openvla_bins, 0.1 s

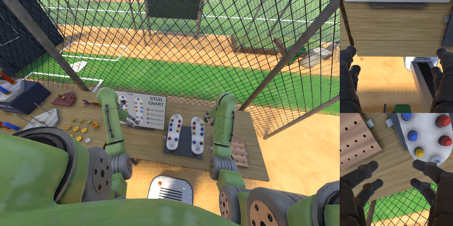R 291 60 769, 7 46 89, -83 -46 31, 56, tips 18 -37 147, 18 35 146, -18 33 147, -18 -33 147. L -281 69 717, 0 57 82, 98 15 -10, 126, tips 18 74 147, 18 -74 147, -18 -74 147, -18 74 147. Base. Camera 917, 0 -56 -83

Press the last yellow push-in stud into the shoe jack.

141 136 123 128 128 128 122 128 129 128 128 128 128 128 128 128 128 128 128 128 128 128 128 128 128 255 128 128 128 128 128 128 128 128 128 128 128 128 128 128 128
